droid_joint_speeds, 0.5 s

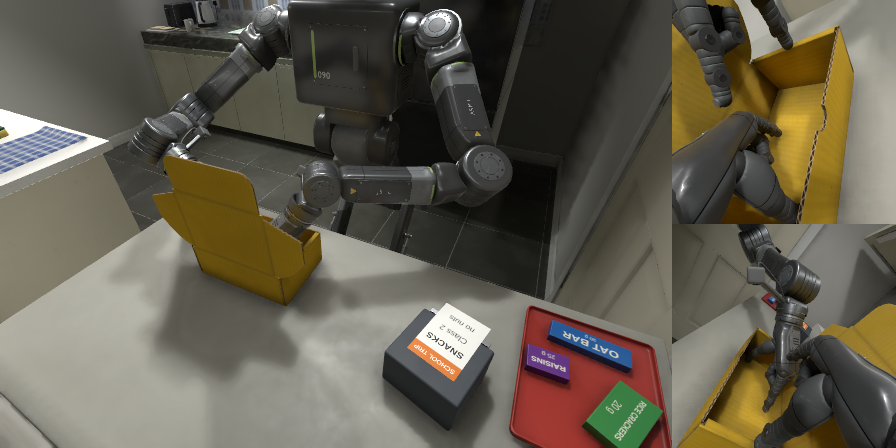R joints 50 30 -48 87 100 -67 -57, 461 -31 112, 0 36 -93, -3 93 36, 72, tips 15 -14 122, 15 103 125, 7 44 74, -10 40 66, -22 39 60. L joints 48 33 -64 100 48 -58 11, 462 53 13, 1 0 -100, -67 74 -1, 70, tips 15 12 122, 15 -102 125, 6 -43 74, -10 -40 66, -21 -39 60. Torso joints 347. Base. Camera 860 433 537, -68 -39 -62, -48 88 -3

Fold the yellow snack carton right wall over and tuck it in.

[0.00, 0.00, 0.00, 0.01, 0.00, 0.00, 0.01, 0.42, -0.002, 0.009, 0.001, 0.000, 0.000, 0.000, 0.000, 0.000, 0.000, 0.000, 0.000, 0.000, 0.000, 0.000, 0.000, 0.00, 0.00, 0.00, 0.00, 0.00, 0.00, 0.00, 0.43, 0.000, 0.000, 0.000, 0.000, -0.002, -0.001, 0.000, 0.000, 0.000, 0.000, 0.000, 0.000, 0.000, 0.000, 0.000, 0.000, 0.000, 0.000, 0.000]
